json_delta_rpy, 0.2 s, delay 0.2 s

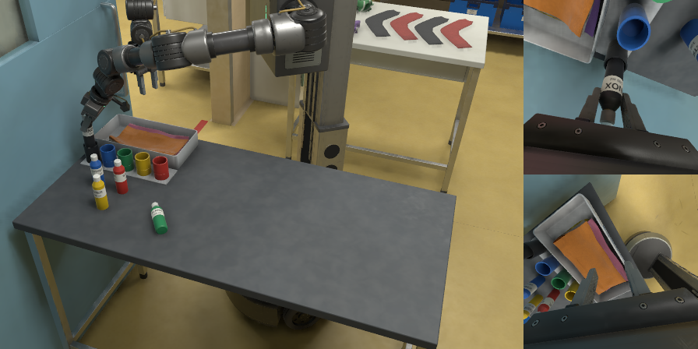R 494 -130 202, 0 0 -100, -81 -58 0, 46. L 717 -30 149, 45 -23 -86, 44 90 -1, 34. Base. Camera 614 1632 1142, -23 -76 -61, -96 28 1

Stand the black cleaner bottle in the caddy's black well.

{"left": {"position": {"x": 0.2, "y": 0.5, "z": -5.2}, "grip": 0.29}}
